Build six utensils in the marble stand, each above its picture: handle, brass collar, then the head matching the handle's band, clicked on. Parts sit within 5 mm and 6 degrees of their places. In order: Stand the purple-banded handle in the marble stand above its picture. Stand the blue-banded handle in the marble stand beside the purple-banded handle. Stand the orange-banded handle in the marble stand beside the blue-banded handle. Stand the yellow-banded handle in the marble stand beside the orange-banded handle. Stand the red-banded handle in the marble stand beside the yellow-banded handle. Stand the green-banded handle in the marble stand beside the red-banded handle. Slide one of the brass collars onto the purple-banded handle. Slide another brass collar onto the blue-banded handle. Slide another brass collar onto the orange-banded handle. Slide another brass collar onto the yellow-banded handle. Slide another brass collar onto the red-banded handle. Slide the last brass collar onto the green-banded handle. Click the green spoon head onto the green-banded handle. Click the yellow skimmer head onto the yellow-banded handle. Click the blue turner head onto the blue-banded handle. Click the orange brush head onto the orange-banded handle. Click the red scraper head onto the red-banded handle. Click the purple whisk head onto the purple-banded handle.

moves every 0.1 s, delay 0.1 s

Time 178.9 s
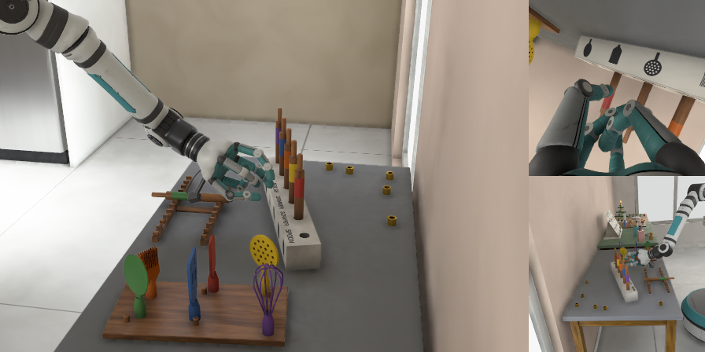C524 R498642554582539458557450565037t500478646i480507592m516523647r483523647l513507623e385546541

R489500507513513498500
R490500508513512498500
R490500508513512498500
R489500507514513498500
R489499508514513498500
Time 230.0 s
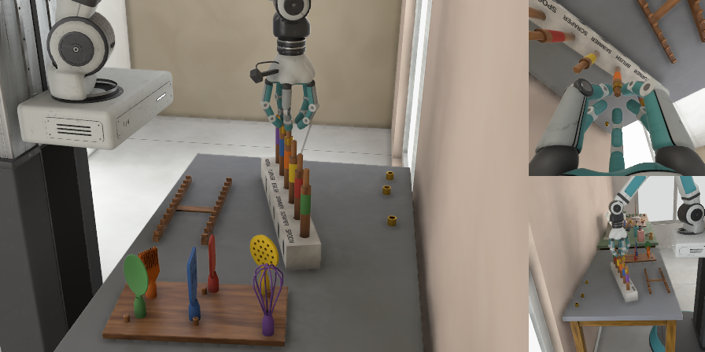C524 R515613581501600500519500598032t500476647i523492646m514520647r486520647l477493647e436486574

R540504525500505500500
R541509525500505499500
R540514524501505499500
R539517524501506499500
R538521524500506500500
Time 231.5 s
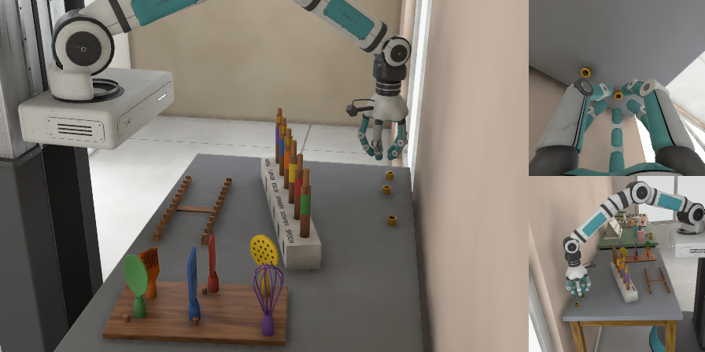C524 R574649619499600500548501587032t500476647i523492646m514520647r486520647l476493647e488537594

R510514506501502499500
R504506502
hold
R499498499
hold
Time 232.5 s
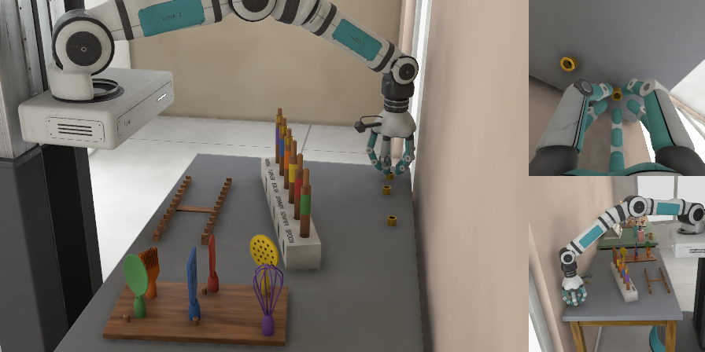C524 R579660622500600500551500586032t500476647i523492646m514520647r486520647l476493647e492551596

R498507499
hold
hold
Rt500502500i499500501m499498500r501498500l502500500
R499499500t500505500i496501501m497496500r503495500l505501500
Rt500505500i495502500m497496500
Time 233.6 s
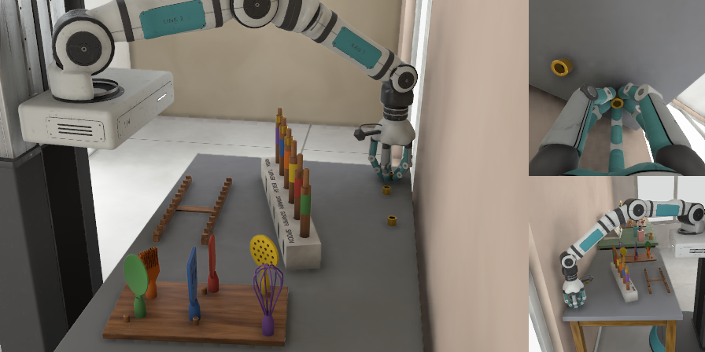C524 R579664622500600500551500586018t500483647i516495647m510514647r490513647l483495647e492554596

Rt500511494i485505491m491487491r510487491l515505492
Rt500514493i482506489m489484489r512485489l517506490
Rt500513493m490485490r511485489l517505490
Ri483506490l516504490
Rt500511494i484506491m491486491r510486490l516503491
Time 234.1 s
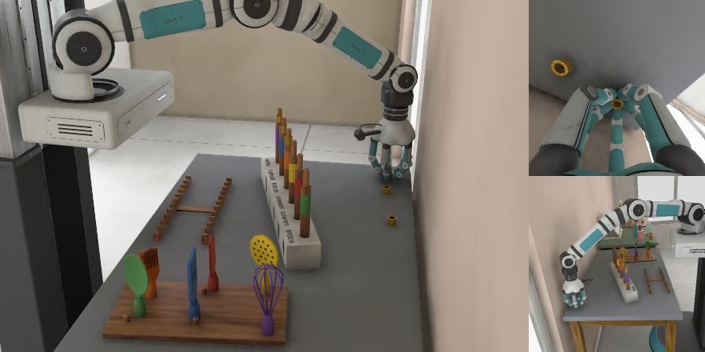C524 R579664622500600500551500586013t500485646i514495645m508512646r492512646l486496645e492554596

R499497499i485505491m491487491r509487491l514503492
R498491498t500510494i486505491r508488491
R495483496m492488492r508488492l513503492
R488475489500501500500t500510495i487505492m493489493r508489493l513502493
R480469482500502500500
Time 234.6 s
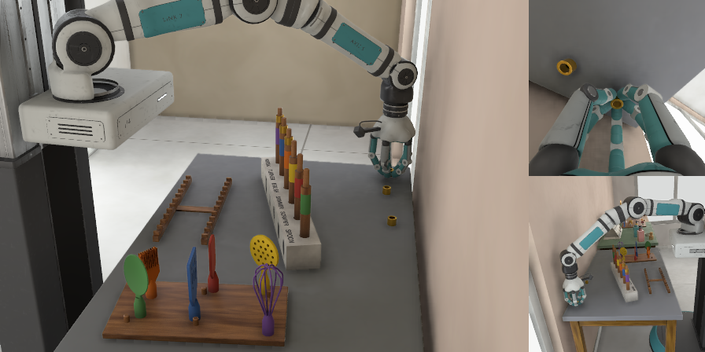C524 R578661622500600500551500586014t500485646i514495646m508512646r491512646l486496645e491550596

R474464476500503500500r508489492
R471463474t500509495
R470464473499502500500i488504493m494489493r508490493
R469465472499503501500m494490494r507490493l512502493
R468466471500503501500i489504493r507491494
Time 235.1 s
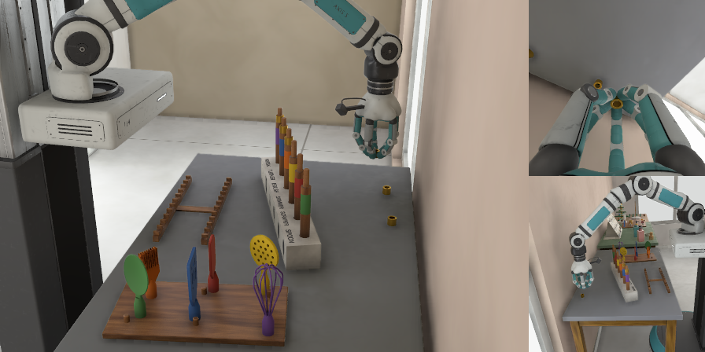C524 R565642609501600500555499584014t500485646i514495646m508512646r491512646l486495645e482523589

R468467470500503501500t500508495
R467469470500503500500
R466471469500503500500
R465474468500503501500t500510495i487505492m493489493r508489493l513502492
R465476467t500511494i486505491m492488492r508488492l515503491
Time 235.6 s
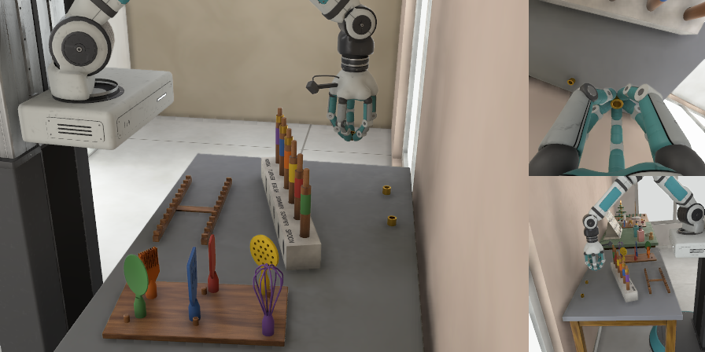C524 R548625592501600500560499580014t500485646i514495645m509512646r491512646l486495645e465502580

R464479466500502501500i485506491m492487492
R463481466499503501500
R463484466499503501500
R465487468500503500500
R469491472500502500500
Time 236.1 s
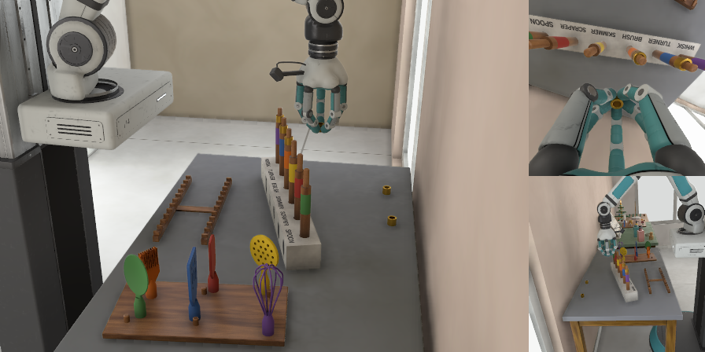C524 R528614574500600500563500577014t500485646i514495645m509512646r491511646l486495645e447490572

R474495476
R482497483499501501500i486505491m493488492r508489492
R488499488
R493500494
R497499498
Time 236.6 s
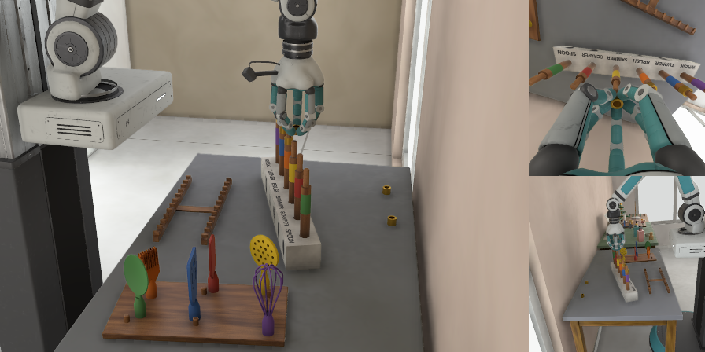C524 R516612562500600500565500576014t500485646i514495645m509512646r491511646l486495645e436486569

hold
hold
R499505500
R499510500
R499510499
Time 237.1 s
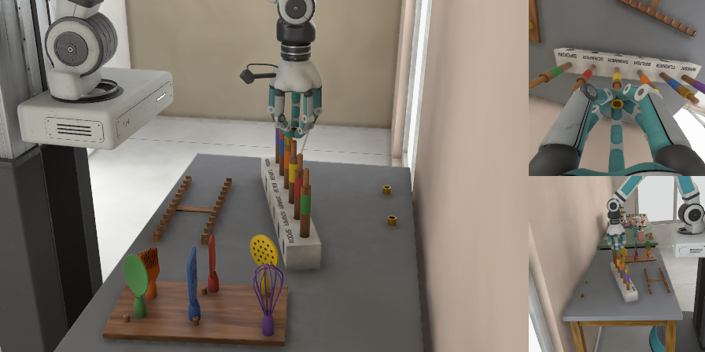C524 R516614562500600500565500576014t500485646i514495645m509512646r491511646l486495645e437486569

R499509499
R499512499
R499516500
R499515500
R498512499
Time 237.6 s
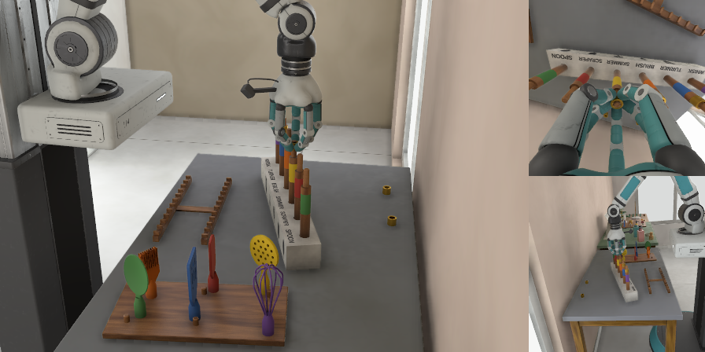C524 R516621562500600500565501576014t500485646i514495645m509512646r491511646l486495645e442488569

R498506499
Rl515502491
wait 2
Rt500505497i493503496m497494496r504495496l508501496
Rt500501500i499500500m500499500r501500500l500501500
Rt500499500i501500500m500501500r500501500l499500500
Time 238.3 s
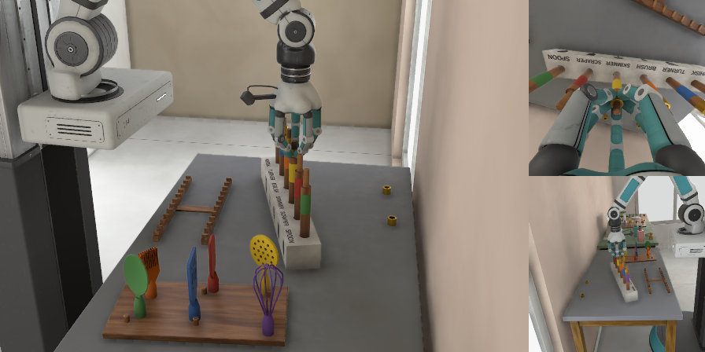C524 R516624562500600500565500576014t500485646i515495645m509512646r491512646l486495645e444489569

hold
Rt500499499i501500499m500500499r499500499l500499499
Rm501501499r499500499l499499499
Rt500495500i505498500m503504500r497504500l495498500
Rt500493501i506498501m505506501r496506501l493498501
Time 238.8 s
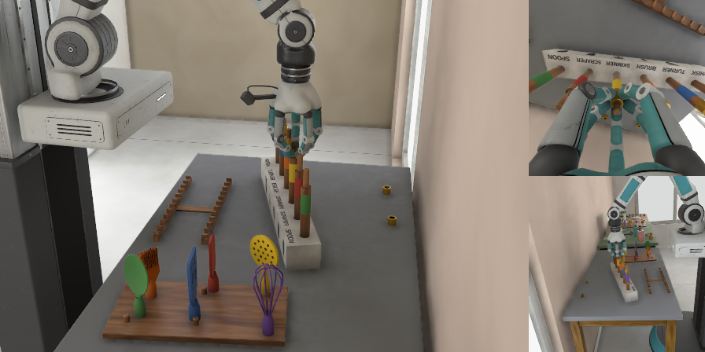C524 R516624562500600500565500576018t500482646i517494645m510514646r490513646l484495645e444489569

Rm504505501
Rl497499501
Rr499502500
Ri501500500
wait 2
R499487499
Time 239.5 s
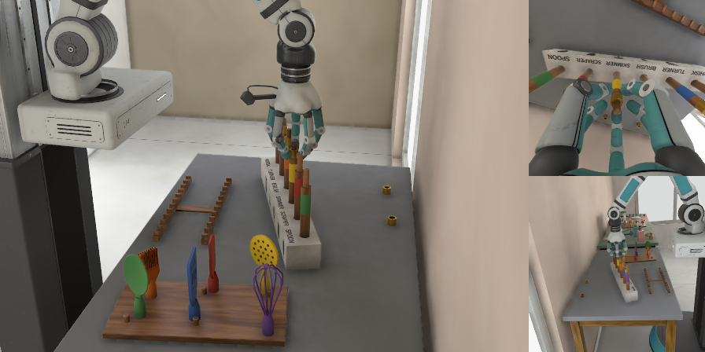C524 R516624562500600500565500576033t500475647i523492646m514520647r486519647l477493646e444489569

R499475500
R501472501
R507476504
R522486514
R535498523
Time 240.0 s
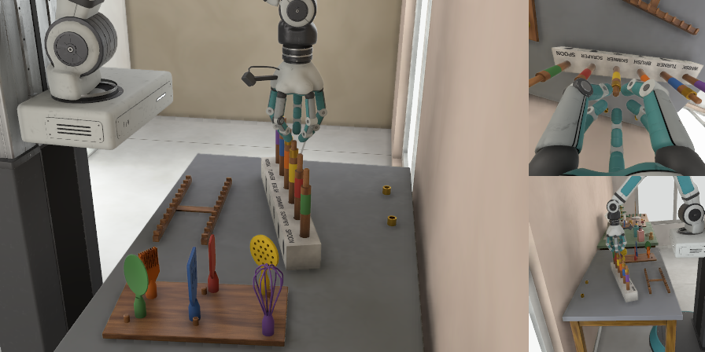C524 R517613563500600500566500576033t500475647i523492646m514520647r486520647l477493646e438487569

R541508527
R542513527
R540519526
R538523525501500499500
R536527524
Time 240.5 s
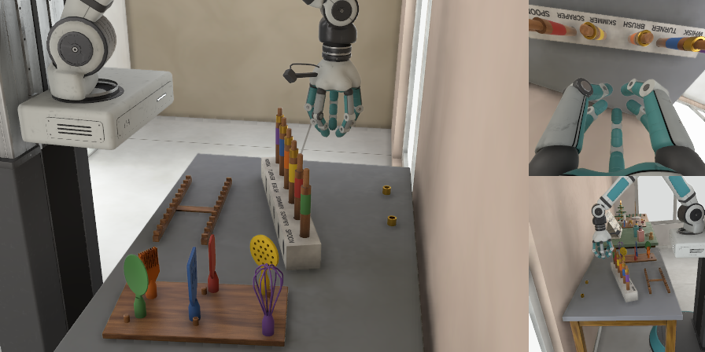C524 R539618578499600499566501576033t500475647i523492646m514520647r486520647l477493646e457496574

R535530523
R534532522500499499500
R532534521
R531536520
R529537518
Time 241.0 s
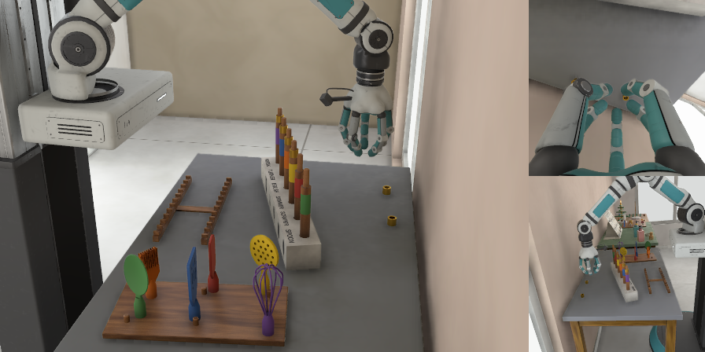C524 R559635591499600499565501576033t500475647i523492646m514520647r486520647l477493646e476514581

R526536517501499499500
R522533515
R516525510
R510516506
R504506502
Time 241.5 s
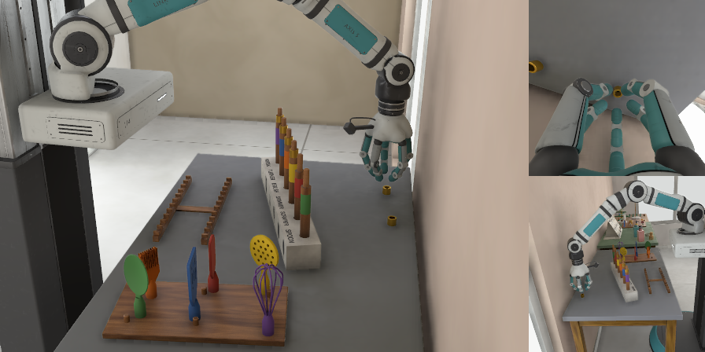C524 R572654600499600500564501577033t500475647i523492646m514520647r486520647l477493646e489535586

R500501500
hold
hold
R499506499
R499514499
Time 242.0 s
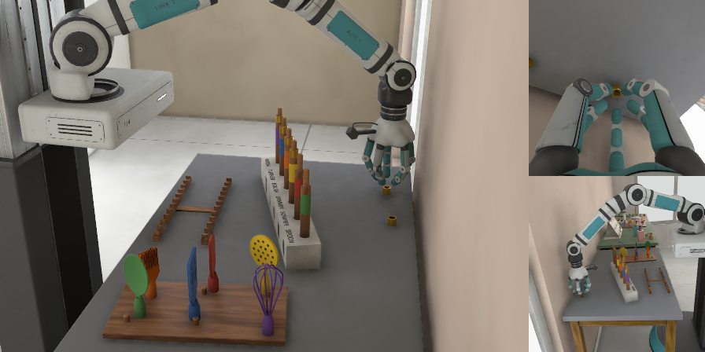C524 R573657601500600500564500577033t500475647i523492646m514520647r486520647l477493646e490537586

R499517499
R499513499
R499507499
hold
hold
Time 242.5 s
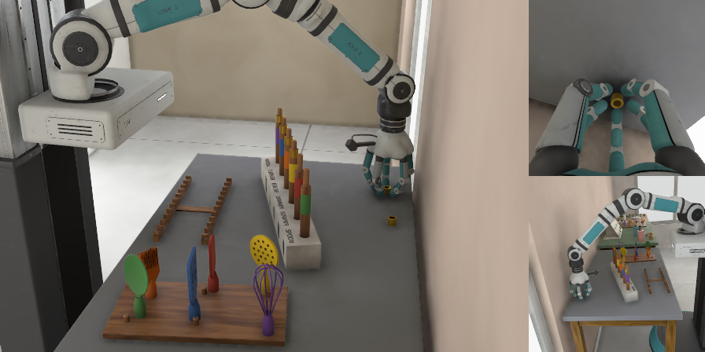C524 R573664601500600500564500577033t500475647i523492646m514520647r486520647l477493646e491542586

hold
Rt500504500i497501500m498497500r502497500l503501500
Rt500505500i496501500m497496500r503496500l504501500
Rt500505500i496501500m497496500r503496500l504501500
Rt500505500i496502500m497495500r503496500l504501500
Rt500505500i496502500m497495500r503496500l504501500
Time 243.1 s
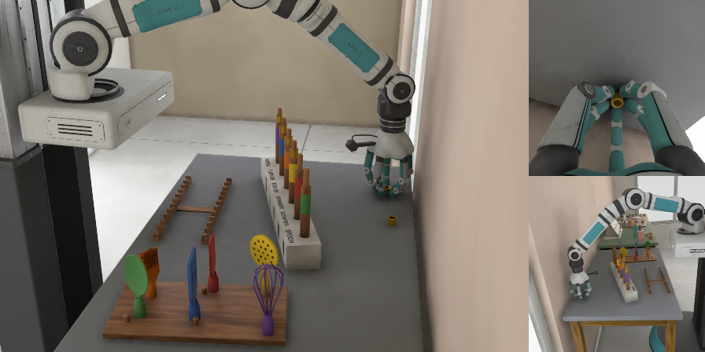C524 R574664601500600500564500577023t500481647i519494646m512516647r488516647l481494646e491542586

Ri496502500l504502500
Rt500505497i494502497m496494496r504494496l506502497
Rt500508495i489503494m493490493r507491493l510503494
Ri489503494m493490493r507490494l510503494
Ri491503495m494492494r506492495l508503495
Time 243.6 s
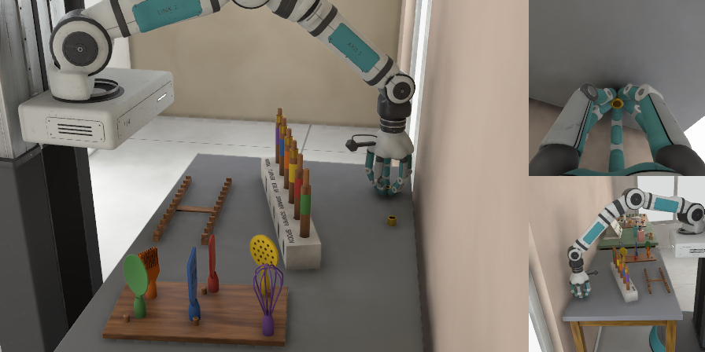C524 R574664601500600500564500577014t500485646i515495646m509512646r491512646l486495645e491542586

Rm494492495l507503496
Rl508503496
hold
R499495499
R498488499
